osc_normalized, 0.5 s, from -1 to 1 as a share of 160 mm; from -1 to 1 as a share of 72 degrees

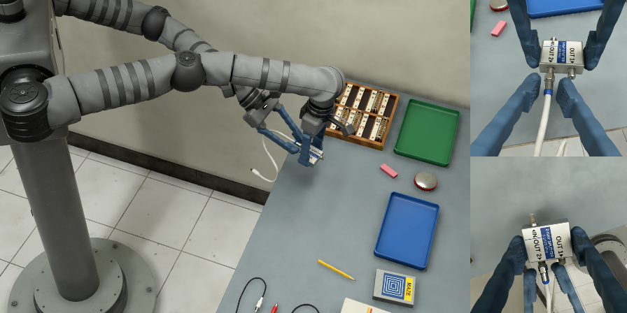R 718 -220 926, -3 3 -100, -72 -70 0, 54. L 693 -176 915, 63 -51 -58, -72 -67 -18, 21. Camera 243 -1366 2241, 15 66 -74, 98 -21 2

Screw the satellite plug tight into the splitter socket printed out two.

[0.000, 0.000, 0.000, 0.000, 0.000, 0.000, 0.30, -0.003, -0.014, 0.007, -0.545, 0.565, 0.081, 0.67]
